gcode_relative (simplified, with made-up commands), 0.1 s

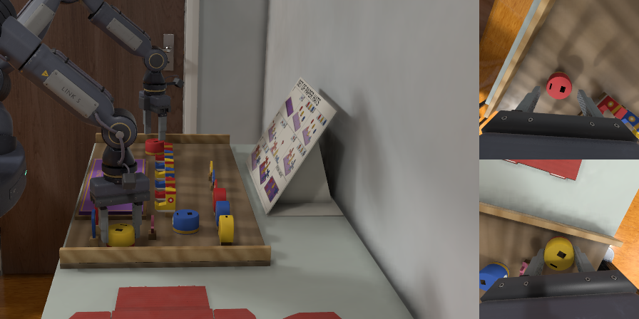R 443 -374 53, 0 1 -100, -94 -34 0, 55. L 509 320 75, 0 0 -100, 50 -86 0, 74. Base. Camera 515 -1694 631, 12 95 -30, 99 -11 4

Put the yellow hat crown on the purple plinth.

T1 G91 G1 X-0.3 Y0.1 Z22.5 A0.0 B0.0 C0.0 S52.0
